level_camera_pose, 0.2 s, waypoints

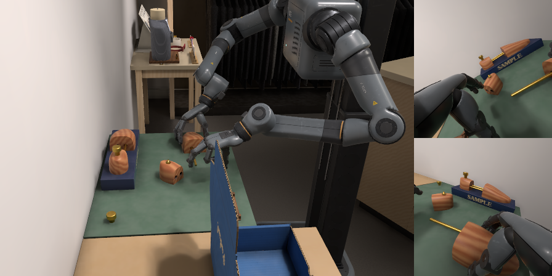R -36 674 1293, 8 91 -42, -99 0 -17, 78, tips 17 0 124, 28 94 125, 6 94 125, -17 93 121. L 18 640 1068, -29 96 -1, 92 28 27, 96, tips 17 12 122, 29 -106 123, 6 -106 125, -13 -40 66. Base. Camera 703, 1 46 89, 100 -2 0
R491669573508591458401500483078t500500500i500500500m500500500r500500500 L504660517471596499592528527096t500500500i500500500m500500500r500500500 B500500500

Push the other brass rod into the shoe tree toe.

R491669573508591458402501483063t500513501i500494501m500496500r500498500 L505660514472596499593527525092t500490501i500504501m500505499
